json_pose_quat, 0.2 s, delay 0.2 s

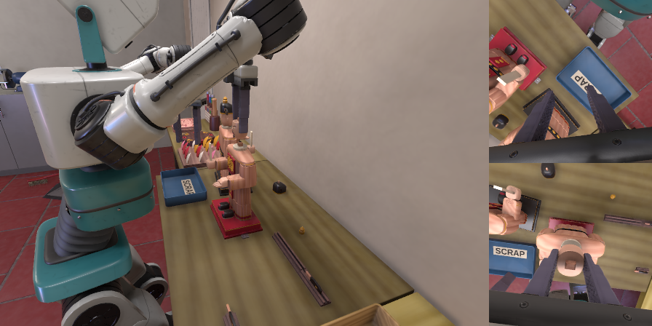R 392 -107 314, -1 0 -100, -24 -97 1, 43. L 304 76 237, 0 0 -100, -65 76 0, 57. Base. Camera -1 -704 518, 52 75 -41, 83 -56 1
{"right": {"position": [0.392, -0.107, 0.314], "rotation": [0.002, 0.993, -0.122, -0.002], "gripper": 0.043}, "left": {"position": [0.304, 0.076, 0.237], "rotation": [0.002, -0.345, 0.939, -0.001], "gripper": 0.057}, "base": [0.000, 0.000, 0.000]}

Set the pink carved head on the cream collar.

{"right": {"position": [0.392, -0.108, 0.308], "rotation": [0.000, 0.993, -0.121, 0.000], "gripper": 0.033}}
